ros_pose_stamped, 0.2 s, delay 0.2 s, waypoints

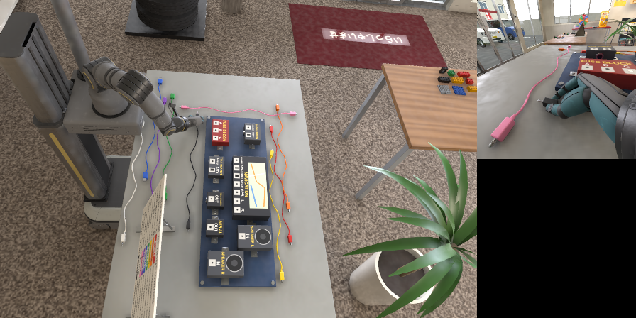R 397 47 12, 5 74 -67, 100 -6 0, 1, tips 13 30 104, 13 52 105, 5 37 62. Base. Camera 423 -875 1184, 11 51 -85, 99 -4 11
pose: {position: {x: 0.3970, y: 0.0472, z: 0.0116}, orientation: {x: -0.667, y: -0.625, z: -0.296, w: 0.279}}
gripper: {position: 0.0011}
thumb: {thumb_x: 0.0131, thumb_y: 0.0304, thumb_z: 0.1044}
index: {index_x: 0.0130, index_y: 0.0517, index_z: 0.1051}
middle: {middle_x: 0.0054, middle_y: 0.0366, middle_z: 0.0615}
base: {forward: 0.0000, left: 0.0000, turn_left: 0.000}

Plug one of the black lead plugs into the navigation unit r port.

pose: {position: {x: 0.3979, y: 0.0468, z: 0.0392}, orientation: {x: -0.667, y: -0.625, z: -0.296, w: 0.279}}
gripper: {position: 0.0000}
thumb: {thumb_x: 0.0160, thumb_y: 0.0558, thumb_z: 0.0922}
index: {index_x: 0.0179, index_y: 0.0275, index_z: 0.0930}
middle: {middle_x: 0.0055, middle_y: 0.0367, middle_z: 0.0540}
base: {forward: 0.0001, left: 0.0001, turn_left: 0.001}
